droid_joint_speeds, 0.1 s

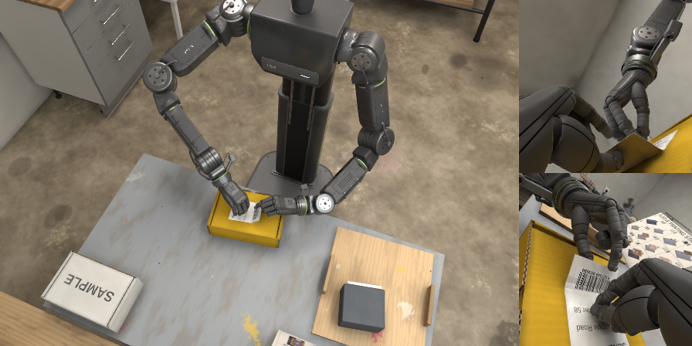R joints 72 33 -107 91 80 -13 -8, 509 4 945, 10 24 -97, 38 89 26, 0, tips 12 44 102, 19 43 105, 3 41 104, -10 42 102, -23 44 92. L joints 8 25 -26 84 139 -41 -111, 498 58 968, 43 -76 -48, -28 39 -88, 9, tips 12 -23 104, 13 -53 106, 5 -36 61, -8 -34 55, -18 -33 49. Torso joints 857. Base. Camera 1016 301 2109, -48 -22 -85, -40 91 -1

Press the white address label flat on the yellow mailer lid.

[0.00, 0.00, 0.00, 0.00, 0.00, 0.00, 0.00, 1.00, -0.015, -0.056, 0.023, 0.011, 0.026, 0.012, 0.003, 0.010, -0.001, 0.000, 0.000, 0.000, 0.000, 0.000, 0.000, 0.00, 0.00, 0.00, 0.00, 0.00, 0.00, 0.00, 0.90, 0.002, -0.011, 0.001, 0.000, 0.000, 0.000, 0.000, 0.000, 0.000, 0.000, 0.000, 0.000, 0.000, 0.000, 0.000, 0.000, 0.000, 0.000, 0.00]
